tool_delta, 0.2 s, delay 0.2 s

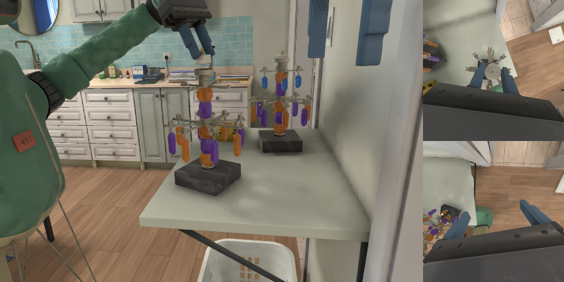R 145 20 367, 0 100 0, 9 0 -100, 110. L -21 31 704, 37 87 -34, -67 0 -74, 35. Base. Camera 345, -1 32 95, 100 4 0

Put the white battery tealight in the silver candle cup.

R500500500500500500500 L495499511500500500498 B500500500
